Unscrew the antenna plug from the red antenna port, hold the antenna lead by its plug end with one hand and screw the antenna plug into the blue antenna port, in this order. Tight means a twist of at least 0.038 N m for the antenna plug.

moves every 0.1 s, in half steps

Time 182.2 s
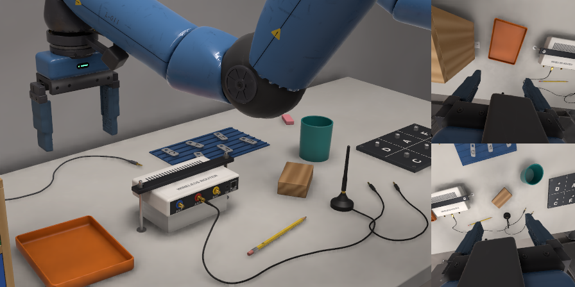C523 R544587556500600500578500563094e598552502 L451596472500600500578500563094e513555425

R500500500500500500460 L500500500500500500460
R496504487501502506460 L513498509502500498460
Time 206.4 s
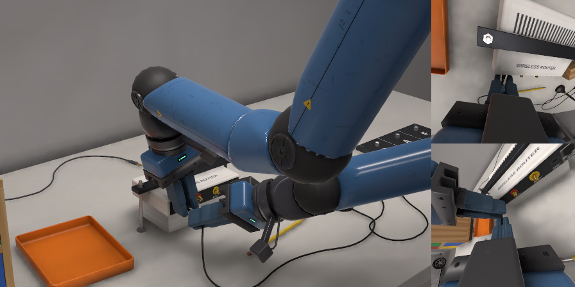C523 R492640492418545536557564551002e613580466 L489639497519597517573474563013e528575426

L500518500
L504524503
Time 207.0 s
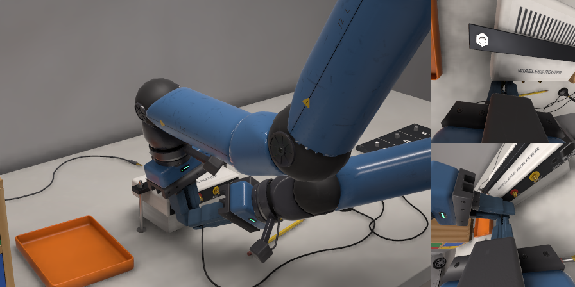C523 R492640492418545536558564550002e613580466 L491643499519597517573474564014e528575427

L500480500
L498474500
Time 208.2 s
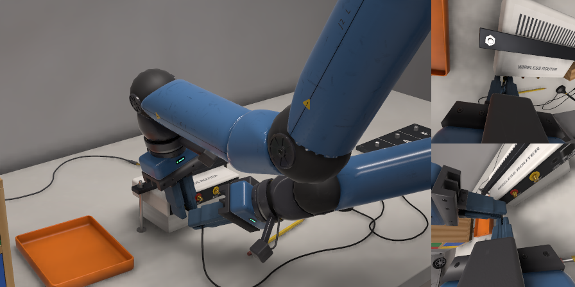C523 R492640492418545536557564551002e613580466 L489640498520597517573474563014e528575426

L504524501
L506524503
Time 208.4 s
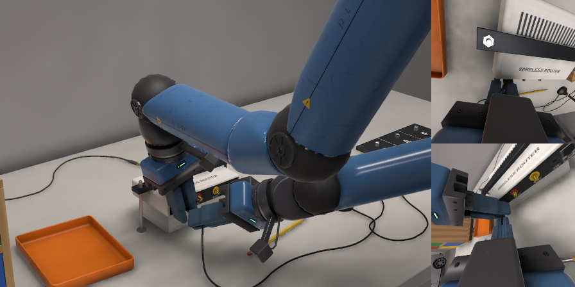C523 R492640492418545536557564551002e613580466 L490642498520597517573474563014e528575426

L509514506
L513500509
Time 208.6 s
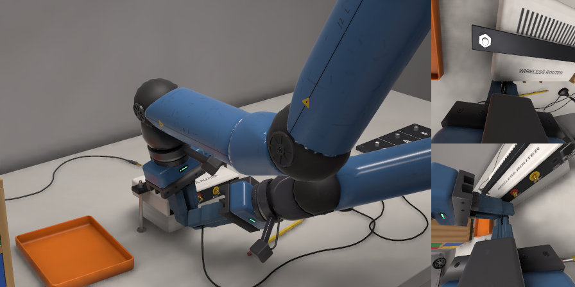C523 R492640492418545536558564551002e613580466 L491643499520597517573474563013e528575427

L507488505
L500480500
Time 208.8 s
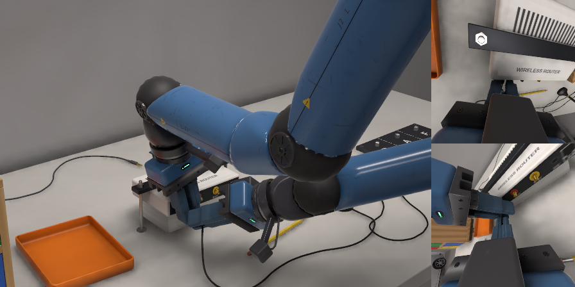C523 R492640492418545536558564550002e613580466 L491642499519597516573475564014e528575427

L498474500
L498476498
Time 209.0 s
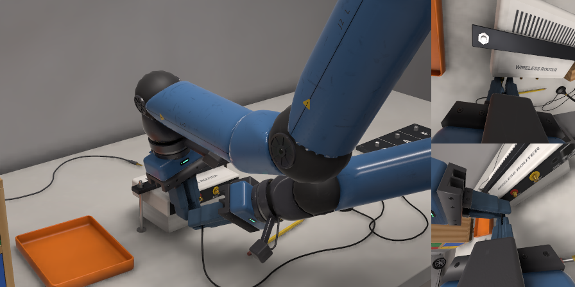C523 R492640492418545536558564550002e613580466 L491640498519597516573475564014e528575426

L496484497
L494494497503500496500
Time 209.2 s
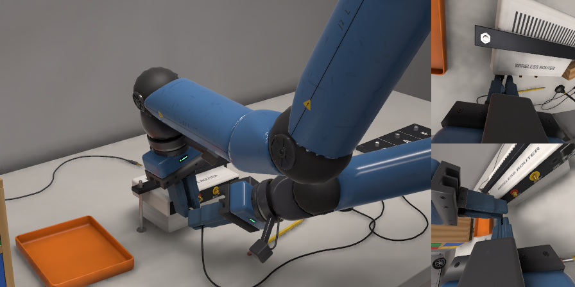C523 R492640492418545536558564550002e613580466 L490639498520597517573474563013e528575426

L496500499518500481500
L500500500533500464500
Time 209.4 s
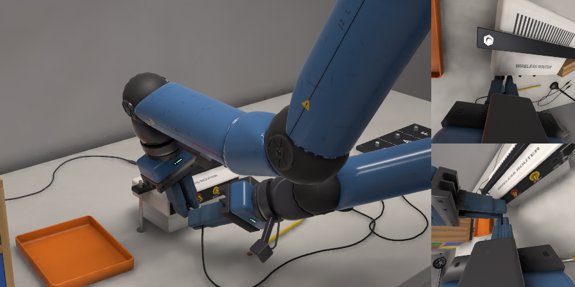C523 R492640492418545535557564551002e613580466 L490639498529592525570461560013e527575425

L500500498539500455500
L500498500537500456495
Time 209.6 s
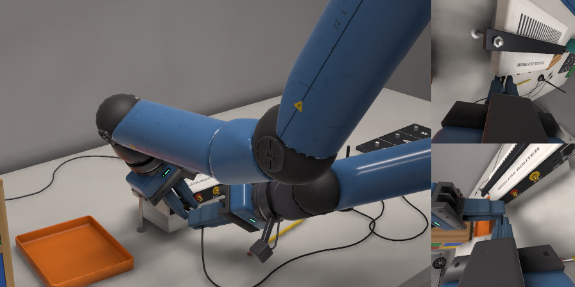C523 R492640492418545536558564550002e613580466 L490639498544581538561441553013e523575424

L500496500523500474500
hold
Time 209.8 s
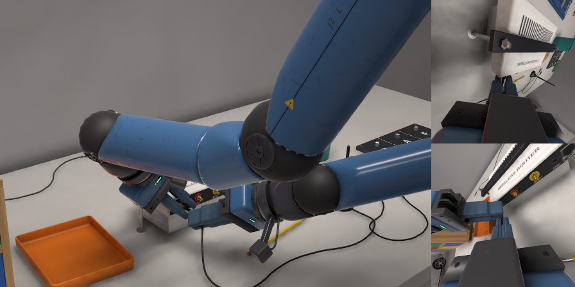C523 R492640492418545536558564550002e613580466 L490639498550575544556433549009e520574423

L502500500500500498496
hold
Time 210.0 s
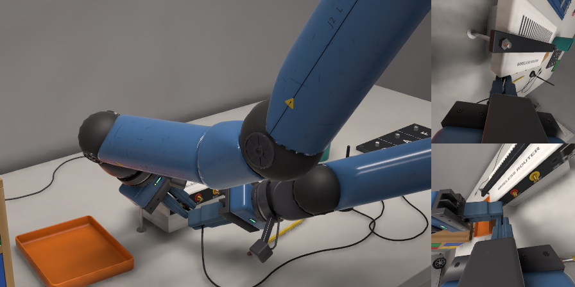C523 R492640492418545536558564551002e613580466 L490639498551574544556433549009e520573423

L502500500500500500500
L502500500500500500497
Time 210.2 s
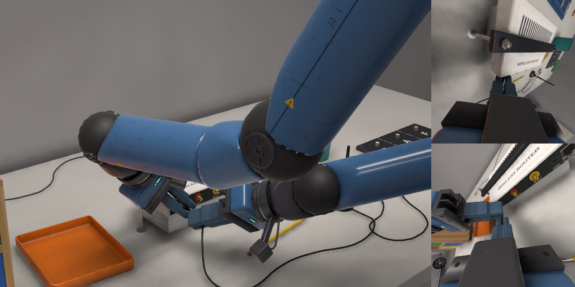C523 R492640492418545536558564551002e613580466 L490639498550574544556433549008e520573423

hold
hold
L502500500490500510500
